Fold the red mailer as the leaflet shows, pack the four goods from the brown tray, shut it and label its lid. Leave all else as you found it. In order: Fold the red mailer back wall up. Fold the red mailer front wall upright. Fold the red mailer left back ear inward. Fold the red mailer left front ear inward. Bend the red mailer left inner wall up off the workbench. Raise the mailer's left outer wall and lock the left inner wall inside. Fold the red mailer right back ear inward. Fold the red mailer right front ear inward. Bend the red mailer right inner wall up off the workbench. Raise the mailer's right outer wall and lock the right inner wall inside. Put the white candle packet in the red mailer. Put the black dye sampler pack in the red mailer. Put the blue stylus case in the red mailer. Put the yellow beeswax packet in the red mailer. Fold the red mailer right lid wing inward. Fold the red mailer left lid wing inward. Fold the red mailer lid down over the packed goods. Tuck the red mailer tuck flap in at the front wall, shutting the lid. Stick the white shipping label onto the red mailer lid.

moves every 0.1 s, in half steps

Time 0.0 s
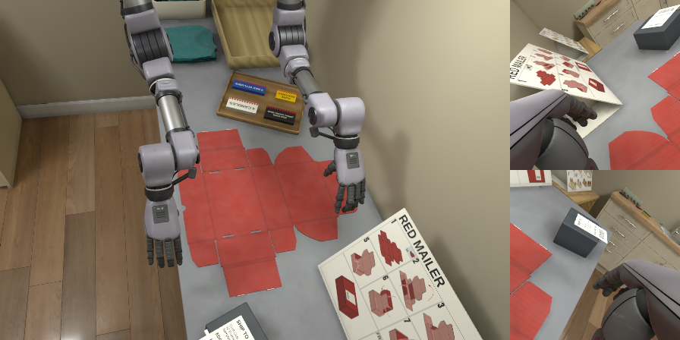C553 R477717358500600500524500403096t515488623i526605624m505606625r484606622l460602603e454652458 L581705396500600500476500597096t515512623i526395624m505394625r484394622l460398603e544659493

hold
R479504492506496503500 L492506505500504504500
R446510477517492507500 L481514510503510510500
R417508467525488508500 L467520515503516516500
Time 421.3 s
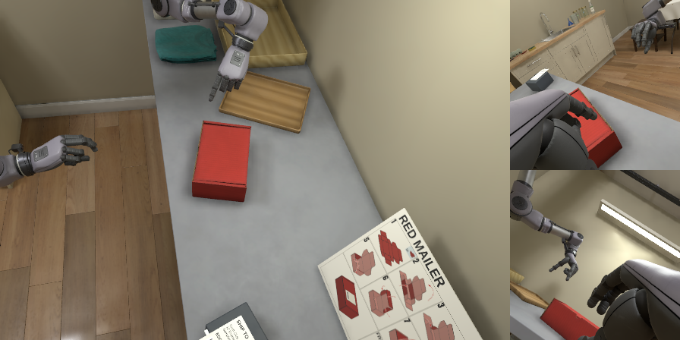C553 R410716420578554533550416518036t515521625i523572626m505572625r489540566l473538559e327662449 L498698480480598505523500597071t515512623i526395625m505456574r489460566l473462560e451668544

R480500506502496500500
hold
hold
hold
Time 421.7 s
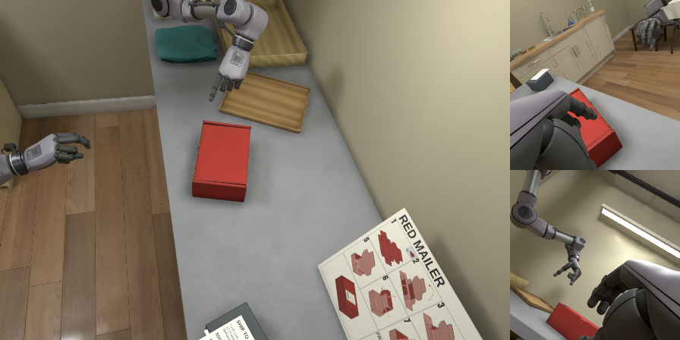C553 R406716421577553537549415519036t515521625i523572626m505572625r489540566l473538559e326661449 L498698480480598505523500597071t515512623i526395625m505456574r489460566l473462560e451668544

hold
B501499501
B502495503
B505489506
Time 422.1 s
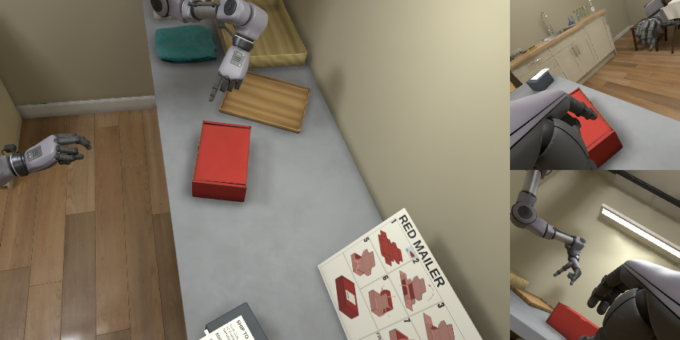C553 R406716421576553537549415519036t515521625i523572626m505572625r489540566l473538559e326661448 L498698480480598505522500597071t515512623i526395625m505456574r489460566l473462560e451668543

B508483510
B511478513
B514472516
B516467519
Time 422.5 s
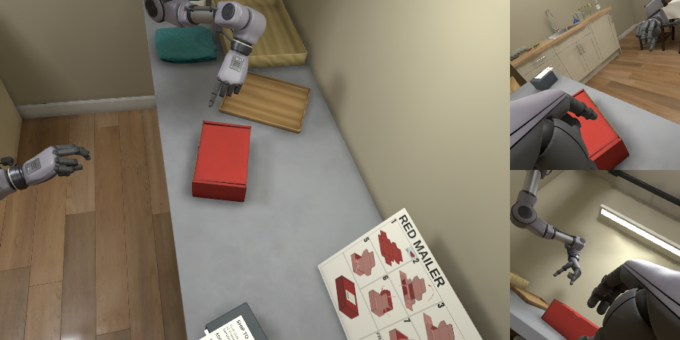C553 R408716410575553540549415521036t515521625i523572626m505572625r489540566l473538559e327661436 L498698473480598504518500598071t515512623i526395625m505456574r489460566l473462560e448668535

B518463522
B521458525
B523454527
B525450530
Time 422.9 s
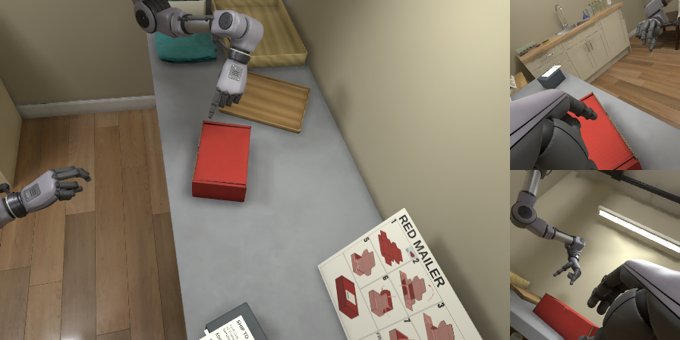C553 R413716391571553546547415525036t515521625i523572626m505572625r489540566l473538559e330661412 L498698461479598502510500599071t515512623i526395625m505456574r489460566l473462560e444668521

B527448531
B528445533
B530441535
B531439536
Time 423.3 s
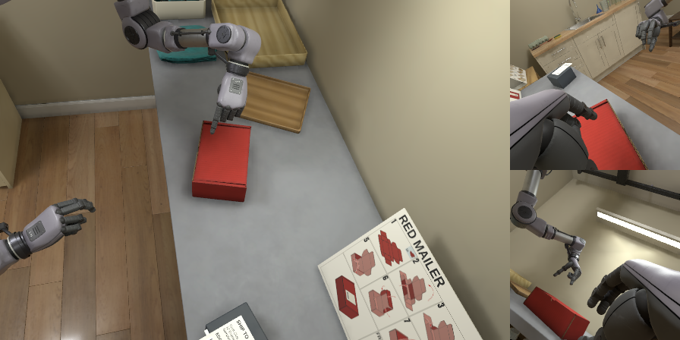C553 R422716368566553553544415530036t515521625i523572626m505572625r489540566l473538559e337661381 L499698446479598500500500600071t515512623i526395625m505456574r489460566l473462560e439668500

B532437537
B533437538
B534435539
B534434539
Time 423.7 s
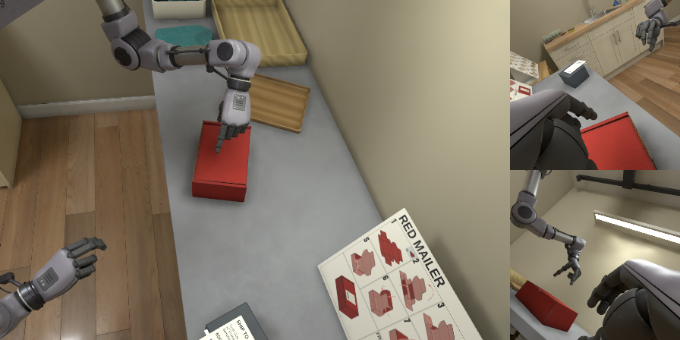C553 R435716343560553561540415534036t515521625i523572626m505572625r489540566l473538559e349661346 L502698429480598497488500599071t515512623i526395625m505456574r489460566l473462560e437668477

B533435539
B532437538
B532438537
B531440535
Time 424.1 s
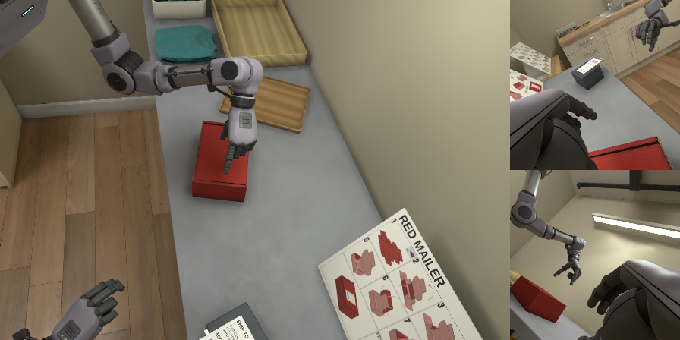C553 R450716319552553567536415539036t515521625i523572626m505572625r489540566l473538559e365661313 L507698413480598495477500597071t515512623i526395625m505456574r489460566l473462560e437668452

B530442535
B528444534
B526448531
B525450529
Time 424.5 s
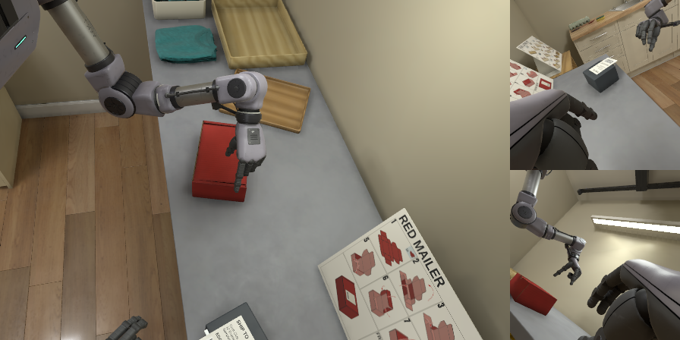C553 R464716303546553571532415542036t515521625i523572626m505572625r489540566l473538559e382661285 L512698401480598493468500595071t515512623i526395625m505456574r489460566l473462560e439668431

B523455527
B521459525
B519462522
B516468518
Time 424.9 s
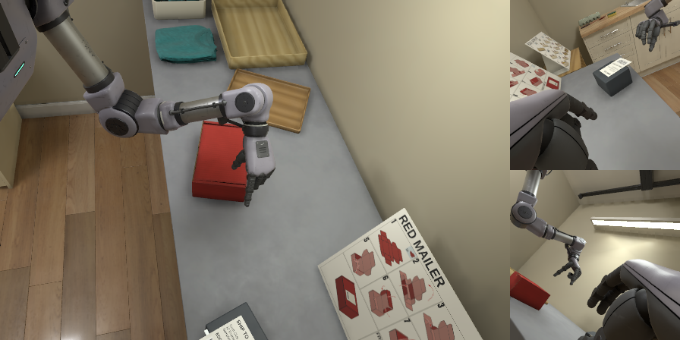C553 R478715289540553575529415544036t515521625i523572626m505572625r489540566l473538559e397661265 L518698391481598492461500592071t515512623i526395625m505456574r489460566l473462560e442668415

B513473516
B510478514
B508483510
B505489506
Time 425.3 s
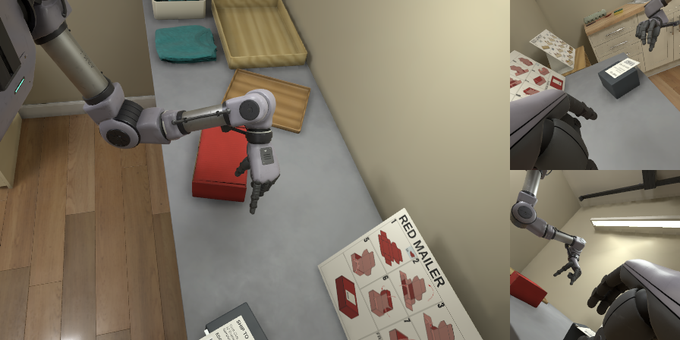C553 R485715282537553576527415546036t515521625i523572626m505572625r489540566l473538559e406661255 L521698385481598491457500590071t515512623i526395625m505456574r489460566l473462560e445668407

B502495503
hold
hold
hold
hold
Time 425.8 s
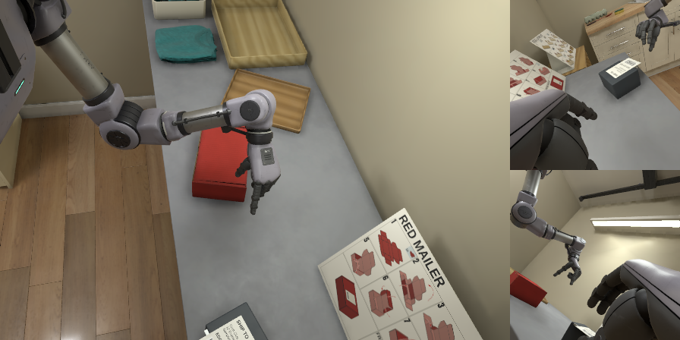C553 R486716282537553576527415546036t515521625i523572626m505572625r489540566l473538559e406661254 L521698385481598491457500590071t515512623i526395625m505456574r489460566l473462560e445668406

R523514514
R547528528
R557526537
R553520533500498500500
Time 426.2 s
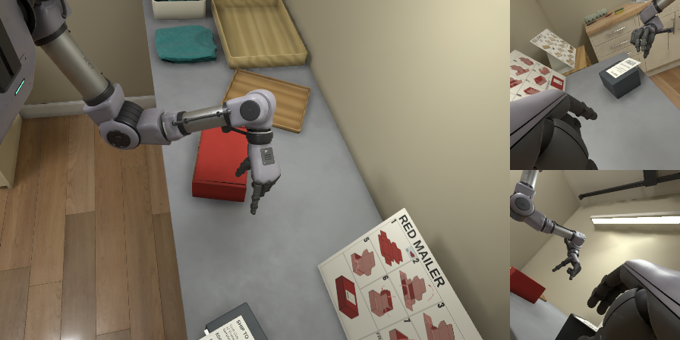C553 R494720287537552577527415545036t515521625i523572626m505572625r489540566l473538559e416664260 L522698385481598491457500590071t515512623i526395625m505456574r489460566l473462560e445668406

R542512526
R532502521
R527500516
R525500514
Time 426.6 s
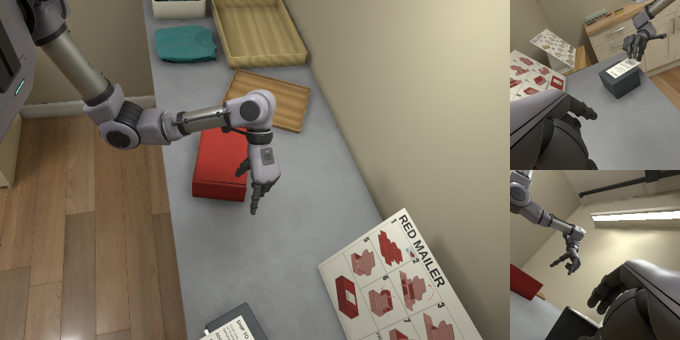C553 R501721292536553577526415546036t515521625i523572626m505572625r489540566l473538559e425665264 L521698385481598491457500590071t515512623i526395625m505456574r489460566l473462560e445668406

R517500511
R504500504
hold
hold
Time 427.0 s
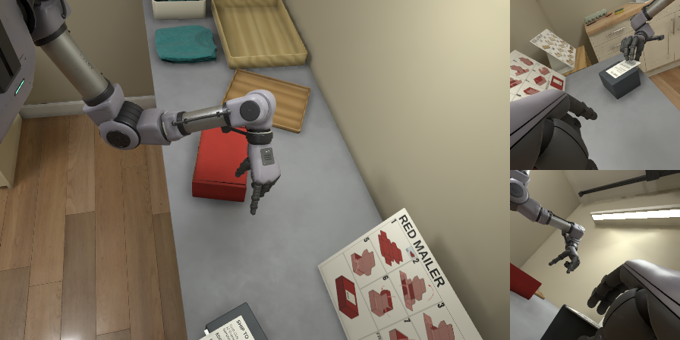C553 R504721293536553577527415546036t515521625i523572626m505572625r489540566l473538559e427665265 L521698385481598491457500590071t515512623i526395625m505456574r489460566l473462560e445668406

Rt500503500i500497500m500498500
Rt500506500i499494500m500495500
Ri499494500m500495500
Rt500505500i499493500m500495500
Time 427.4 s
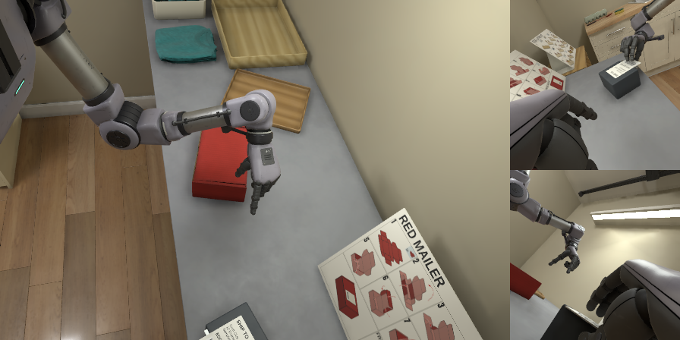C553 R504721293536553577526415546025t515526625i522566626m505568625r489540566l473538559e427665265 L521698385481598491457500590071t515512623i526395625m505456574r489460566l473462560e445668406

Rt500505500i499493500m500495500
Rt500505500i499493500m500495500
Rt500504500i499493500m500495500
Rt500505500i499493499m500495500
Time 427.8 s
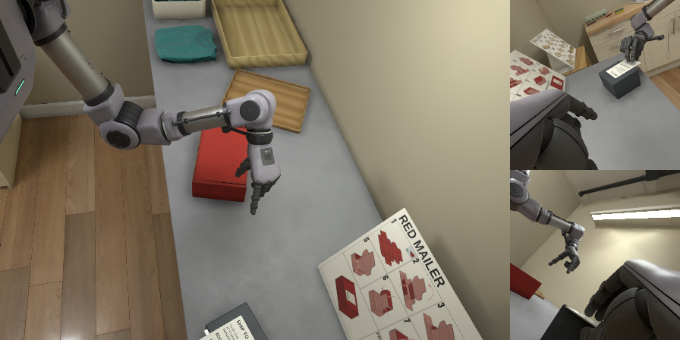C553 R504721293536553577526415546013t515532625i521558626m505562625r489540566l473538559e427665265 L521698385481598491457500590071t515512623i526395625m505456574r489460566l473462560e445668406

Rt500505500i499493499m500495500
Rt500505500i499494500m500495500
Rt500505500i500499500m500495500
Rt500505500m500495500
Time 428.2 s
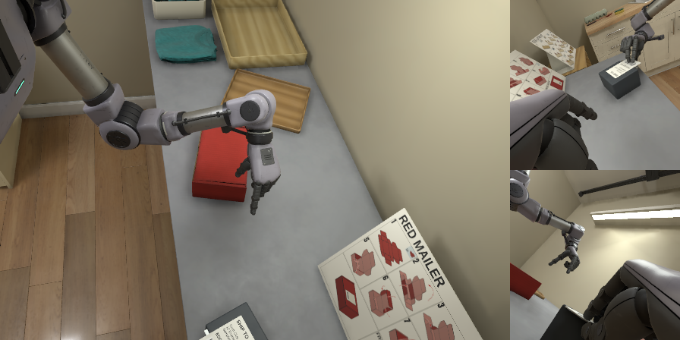C553 R504721293536553577526415546003t515536625i521553626m505555626r489540566l473538559e427665265 L521698385481598491457500590071t515512623i526395625m505456574r489460566l473462560e445668406

Rt500501500i500500499m500494500
Rt500505498i499494498m500499499
Rt501510496i499492497m500497497r500500498l500500498
Rt501515495i499492497m500496497r500500497
Rl500500497
Rr500500497
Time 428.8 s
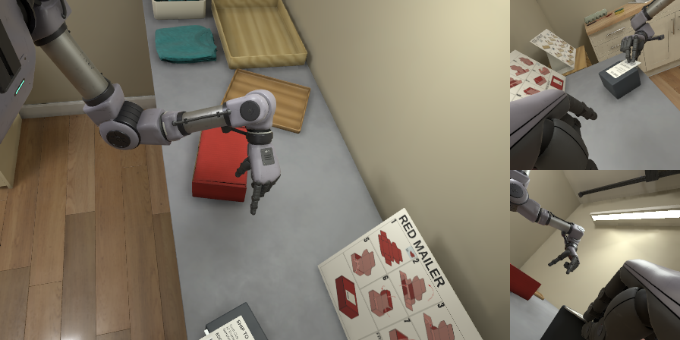C553 R504721293536552577526415545001t515537625i521551626m505554625r489540564l473538558e427665265 L521698385481598491457500590071t515512623i526395625m505456574r489460566l473462560e445668406

Rr500500497l500500498
Rl500500498
Rr500500497l500500498
hold
Rr500501497l500501498
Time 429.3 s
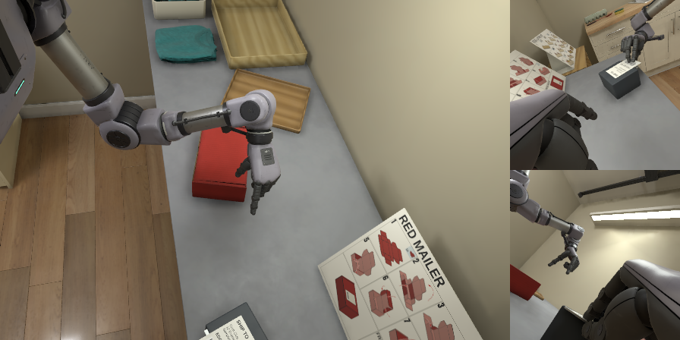C553 R504721293536552577526415545000t515537625i521551626m505553625r489540560l473538554e427665265 L521698385481598491457500590071t515512623i526395625m505456574r489460566l473462560e445668406

hold
hold
Rr500501498l500501498
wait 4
R500494500
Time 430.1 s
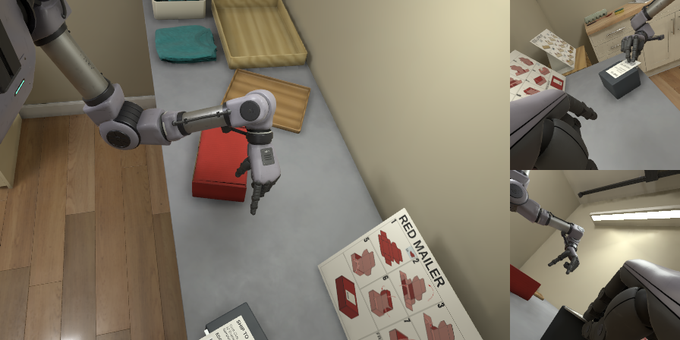C553 R504721293536552577526415545000t515537624i521551626m505553625r488542556l472539551e427665265 L521698385481598491457500590071t515512623i526395625m505456574r489460566l473462560e445668406

R498482498
R498476498
R493472495
R485466489
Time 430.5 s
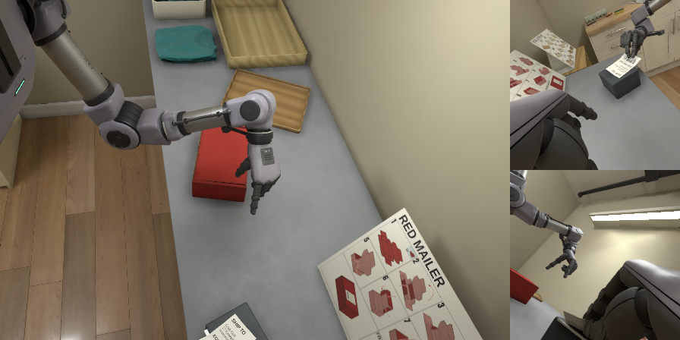C553 R503715292536553577527415546000t514539624i521549625m505552624r488542556l472539551e421665263 L521698385481598491457500590071t515512623i526395625m505456574r489460566l473462560e445668406

R479456486t503511496m500497498r500501500l500501500
R475450484
R475450486
R477450486
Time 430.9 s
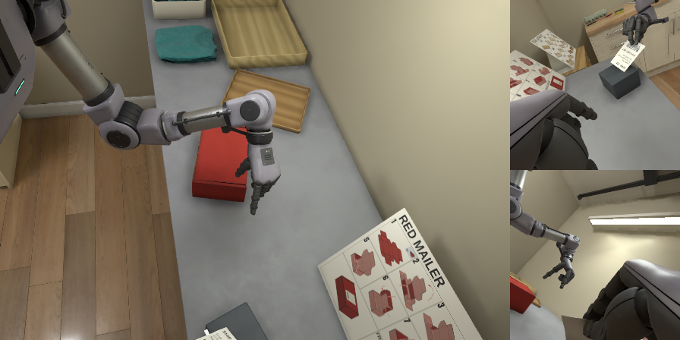C553 R497704289536553577527415546000t514539624i521549625m505552624r488543556l472540551e410662255 L521698385481598491457500590071t515512623i526395625m505456574r489460566l473462560e445668406

R479450486
R481450486i500496499
R481452490
R487470493
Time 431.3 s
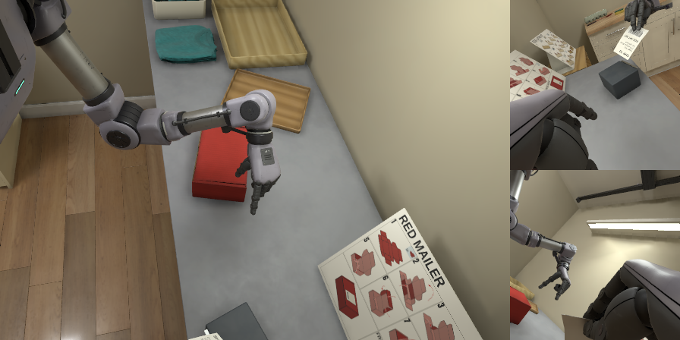C553 R493694286536553577527415546000t515539624i521549625m505552624r488543556l472540551e402656247 L521698385481598491457500590071t515512623i526395625m505456574r489460566l473462560e445668406

hold
hold
hold
R500500500 B500501500
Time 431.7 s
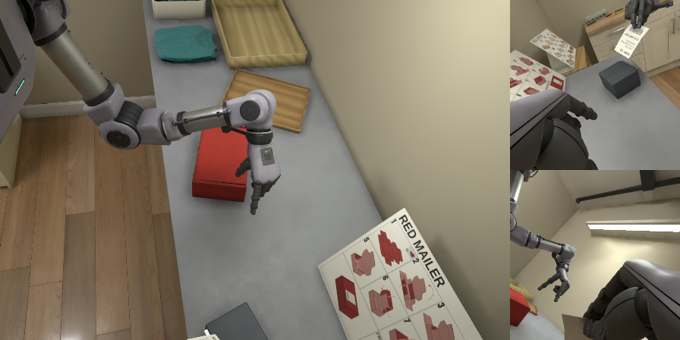C553 R493694286536553577527415546000t515539624i521549625m505552624r488543556l472540551e401655246 L521698385481598491457500590071t515512623i526395625m505456574r489460566l473462560e445668406

B498505499
Rm500496498 B495513499
B491523498
B487532497
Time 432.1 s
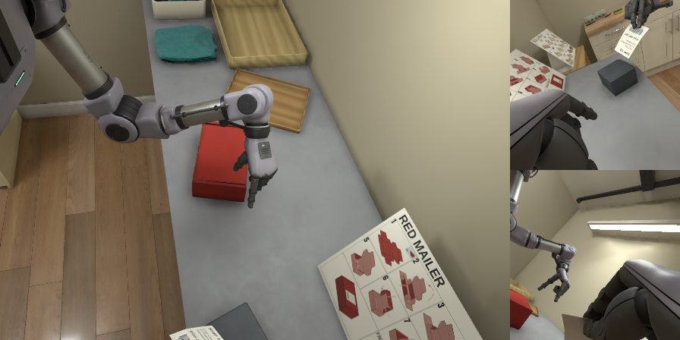C553 R490694293537553577527415546000t515539624i521549625m505552624r488543556l472540551e399655251 L519698392481598491457500590071t515512623i526395625m505456574r489460566l473462560e443668411

B484541496
B482548495
B480554494
B478559494
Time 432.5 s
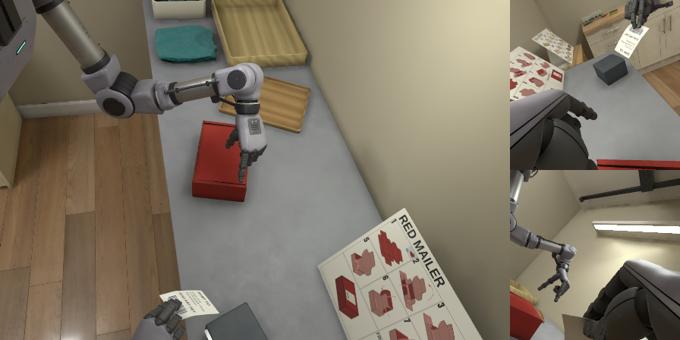C553 R482694313538553576527415545000t515539624i521549625m505552624r488543556l472540551e390655271 L512698411481598491459500591071t515512623i526395625m505456574r489460566l473462560e437668430

B476562494
B475564494
B476562494
B477560494
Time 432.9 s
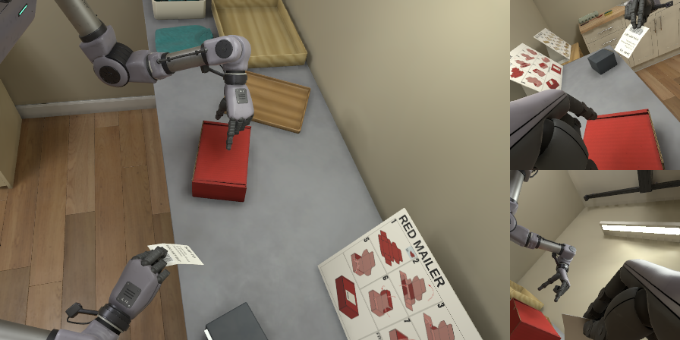C553 R473694337539553576528415545000t515539624i521549625m505552624r488543556l472540551e379655300 L505698435481598492460500592071t515512623i526395625m505456574r489460566l473462560e429668458

B478558494
B480554495
B482549495
B484542496
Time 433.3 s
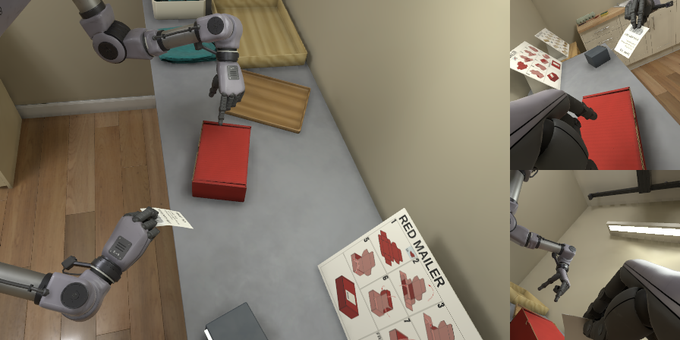C553 R464694360540553575529415544000t515539624i521549625m505552624r488543556l472540551e370655324 L498698458481598492462500592071t515512623i526395625m505456574r489460566l473462560e423668482

Rt504511496m500495497 B487533497
B490525498
B494516498
B498507499
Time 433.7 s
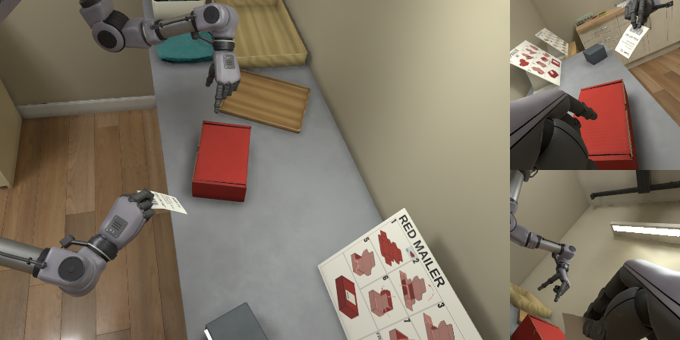C553 R460694372541553575529415544000t515539624i521550625m505551623r488543556l472540551e366655337 L494698469481598492462500593071t515512623i526395625m505456574r489460566l473462560e419668494

hold
hold
hold
hold
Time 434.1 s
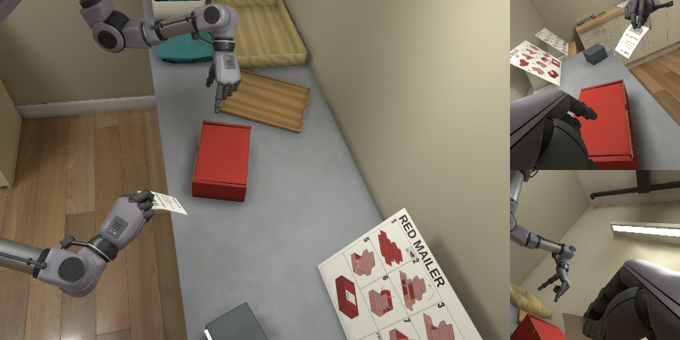C553 R460694372541553574529415544000t515539624i521550625m505551623r488543556l472540551e366655337 L495698469481598492462500593071t515512623i526395625m505456574r489460566l473462560e420668494

hold
R505500512506514497500 L508502495498498502500
R510502525510526497500 L513504493499496506500
R513504533512530497500 L515506493499494508500
